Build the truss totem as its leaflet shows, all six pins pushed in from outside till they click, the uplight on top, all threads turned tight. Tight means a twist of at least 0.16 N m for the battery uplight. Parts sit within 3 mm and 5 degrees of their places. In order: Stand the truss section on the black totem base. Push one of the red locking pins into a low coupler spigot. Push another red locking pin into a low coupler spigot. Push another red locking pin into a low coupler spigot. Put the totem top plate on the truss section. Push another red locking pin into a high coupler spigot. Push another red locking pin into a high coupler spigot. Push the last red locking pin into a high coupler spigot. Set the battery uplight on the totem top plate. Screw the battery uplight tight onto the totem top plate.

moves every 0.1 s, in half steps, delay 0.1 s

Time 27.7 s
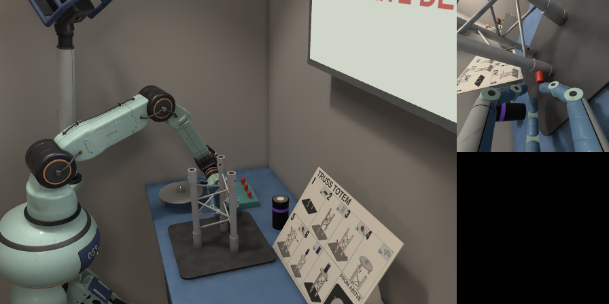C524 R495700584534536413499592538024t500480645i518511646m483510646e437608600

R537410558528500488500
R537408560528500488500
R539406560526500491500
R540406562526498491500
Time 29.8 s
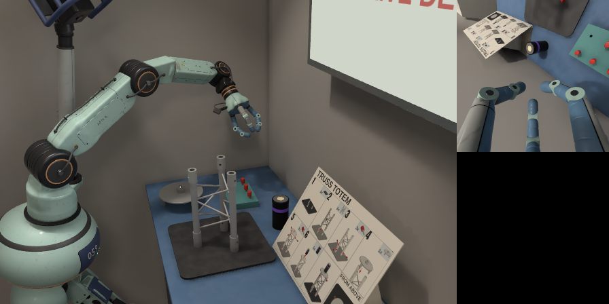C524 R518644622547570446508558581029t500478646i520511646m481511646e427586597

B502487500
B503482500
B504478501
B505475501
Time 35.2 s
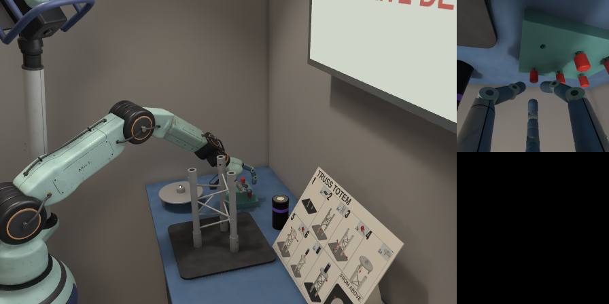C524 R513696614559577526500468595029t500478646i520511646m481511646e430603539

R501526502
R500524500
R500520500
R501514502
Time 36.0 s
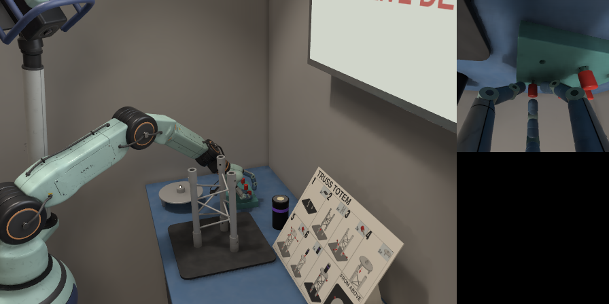C524 R513703615559577526500468595029t500478646i520511646m481511646e431608541

Rt500504500m503498500
Rt500504500i496498500m503498500
Rt500504500i496498500m503498500
Rt500504500m503498500
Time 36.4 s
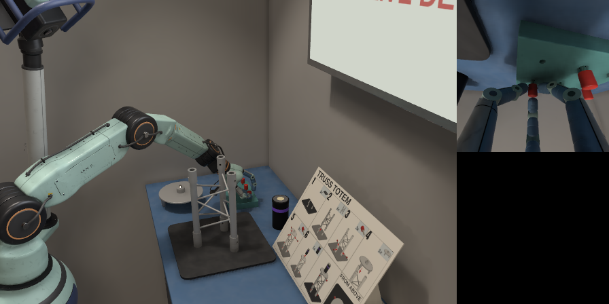C524 R513703615559577526500468595020t500483646i516509646m484509646e431608541

Rt500504500i496498500m504498500
Rt500499500i501500500m504498500
Rt500502499i497498498m502499499
Rt500506497i493495496m506496496
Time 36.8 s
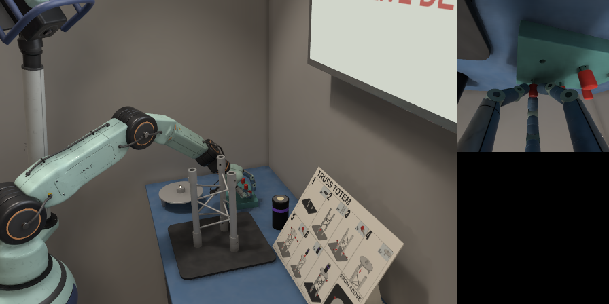C524 R513702615559577526500468595015t500485647i514509647m487508647e431608541

hold
Rm505497497
hold
hold
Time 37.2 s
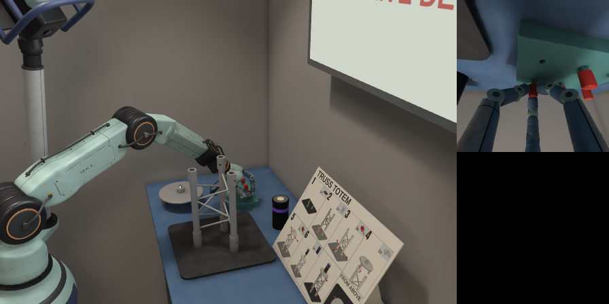C524 R513702615559577526500468595013t500486646i513508646m488507646e431608541

R500484500t500508497i490494495m508495496
R499466498t500509496i489493494m509495495
R496452495498498499500
R492450492491494498500m509494495
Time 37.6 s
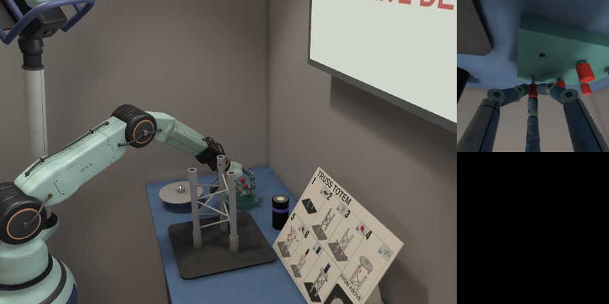C524 R513699615559577526500468595013t500486646i513508646m488507646e430606540

R479462483479484498500
R463478471465472495500
R445494459450460491500t500509495i489492493m510494494
R429506453437450490500t500511495i487491493m512493494
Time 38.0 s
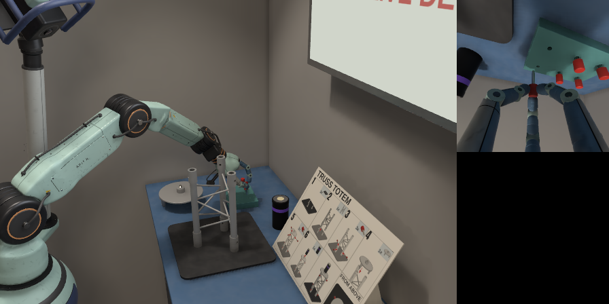C524 R509691611558578522488482598012t500486646i513508646m488507646e427597538

R418516452431444490500t500512494i486491492m513493493
R412520452429442491500i485490491m514492492
R409520448428440493500m513492492
R411516448428440493500
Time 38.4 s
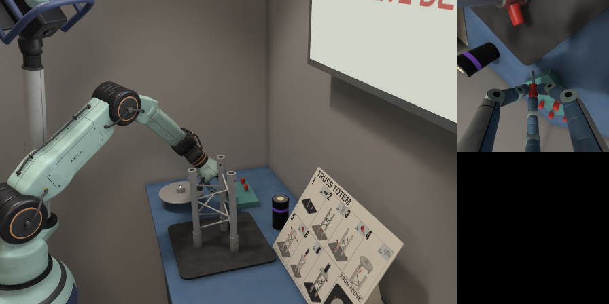C524 R492694600559580506451530582012t500486646i513508646m488507646e421588538

R413516447428440493500
R415514449429442493500
R419512446428440493500
R423508447428440493500
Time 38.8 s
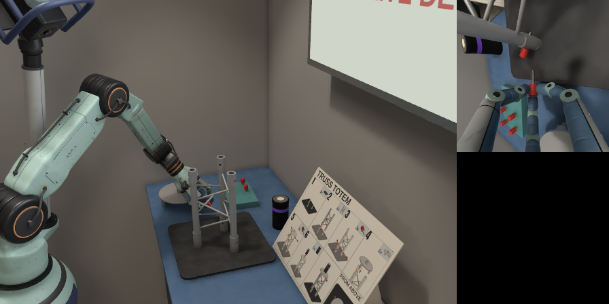C524 R473697589564576492428564528012t500486646i513507646m488507645e413583540

R431504445428440493500
R437502445428442493500
R445502443428444493500
R452504441426444494500
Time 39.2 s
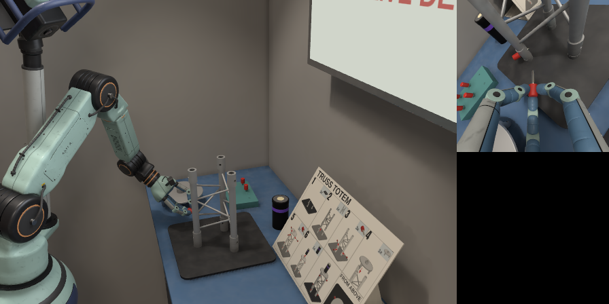C524 R458698576574566485435564460012t500486646i513507646m488507645e406581543

R461506436426446496500
R471506431425448498500t500509496i490493494m508495496
R484512426425454500500
R493516423430460503500t500510495i488492493m510494495
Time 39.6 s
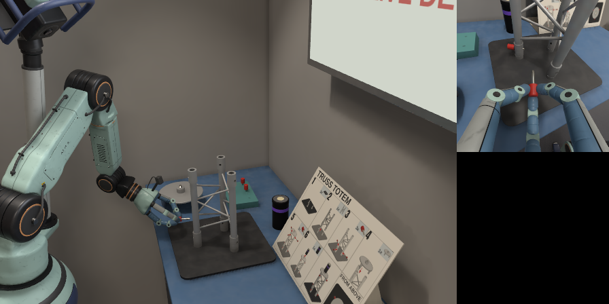C524 R450698563583554485465529411012t500486646i513508646m488507646e402581545

R502518431441470506500t500511494i487491492m512493493
R504518441454478507500t500513493i485490491m513492492
R505514457468488505500
R505510472480494503500t500510495i488491493m511494494
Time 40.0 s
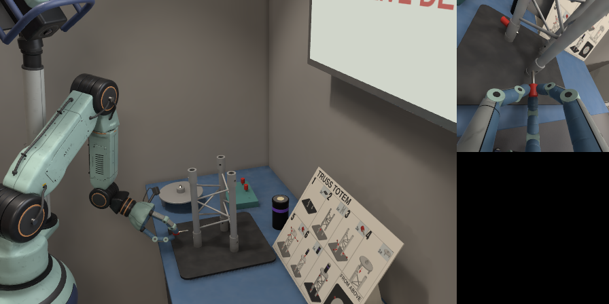C524 R449702547585550483489485402012t500486646i513508646m488507646e406585546

R503508482488496503500t500508496i490492494m508495496
R503504489492498502500
hold
hold
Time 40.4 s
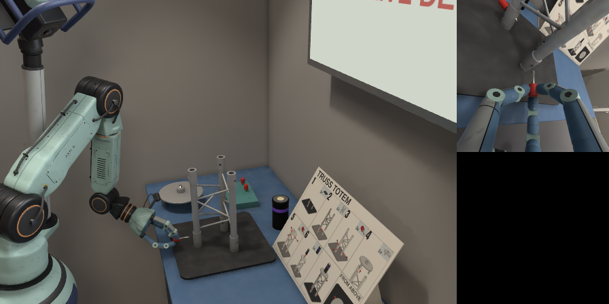C524 R450704543585550480493474404012t500486646i513507646m488507646e408587546

hold
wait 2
R507504504
R513508509501500498500
R515506508
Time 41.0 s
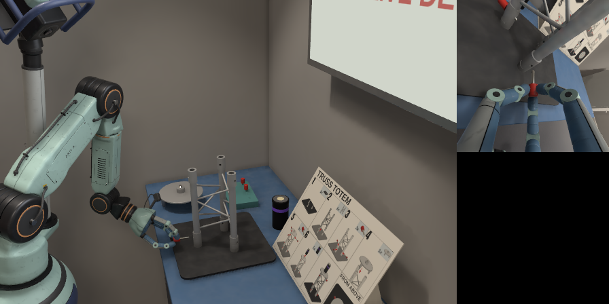C524 R451704543585550480493473404012t500486646i513507646m488507646e409587546

R514502505
R513500503
R511500503
R511502503
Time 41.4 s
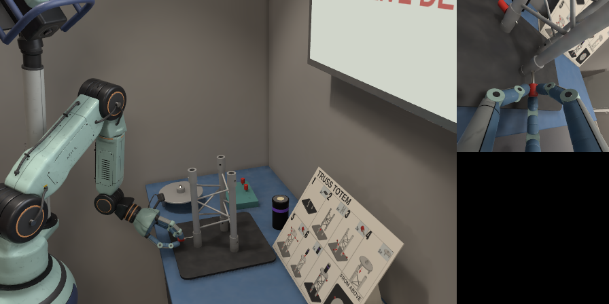C524 R454705544585549480493474404012t500486646i513507646m488507646e411588546

R509500504
R505500503
hold
hold
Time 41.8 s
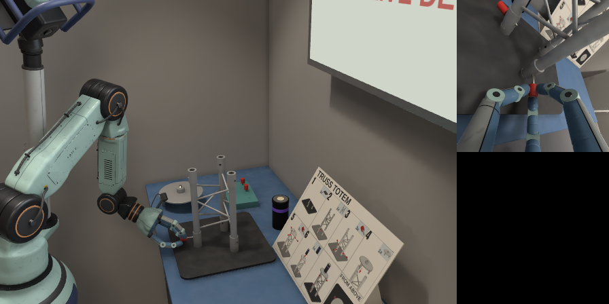C524 R456705545585549480493474404012t500486646i513507646m488507646e411588545

R511500501t501513493i485490491m513492492
R520500505t501515492i483489489m515491490
R524500506t501516491i482487488m517490489
R524500506t501517491i480486486m519489488
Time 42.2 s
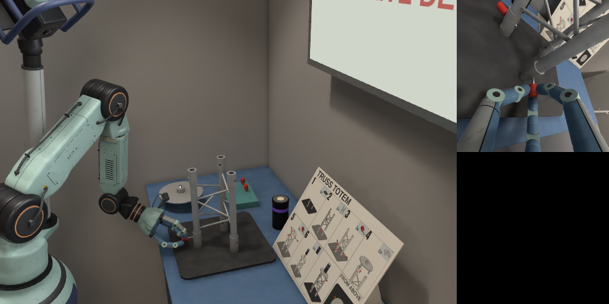C524 R457705545585549480493474404012t500486646i513508646m488506645e413588545

R523500508t501519489i478484484m522487485
R521500507i477483483m523486484
R516500504t501519489
Rt501519489
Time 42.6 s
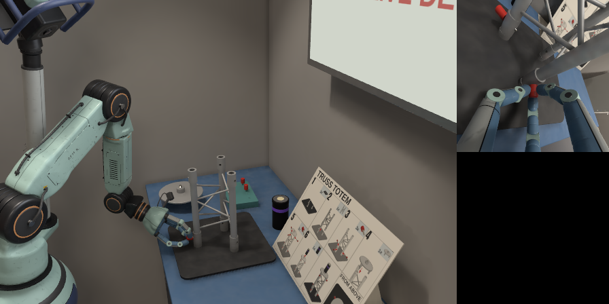C524 R461705546585549480493474404011t500487645i512508646m488507645e414589543

hold
hold
R504500501t500510495i488491493m513493493
R500500500t500499500i499500500m501500500
Rt500498500i502501500m498501500
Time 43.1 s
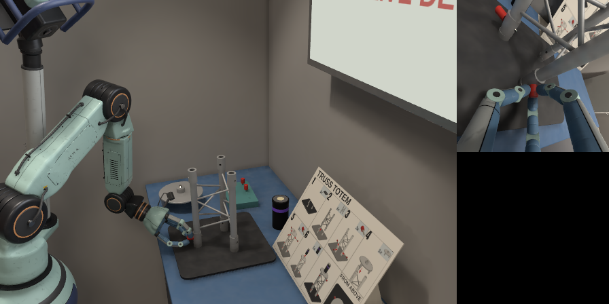C524 R461705546585549480493474404012t500487646i512508646m488507646e414589543

R498498501t500496500i503502500m496502500
R486494495
R471488493502502499500t500501500i500500499m500500499
R465482499508506498500t500496500i504501500m497502500
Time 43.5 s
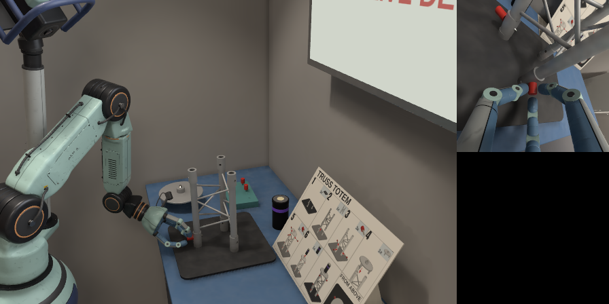C524 R459704546585549480493474404019t500483646i515510646m484509646e414588544

R468478513518512497500m497502501
R481478534534522495500t500495501i504501501
R498478552548532495500m498502501
R514482567561544496500
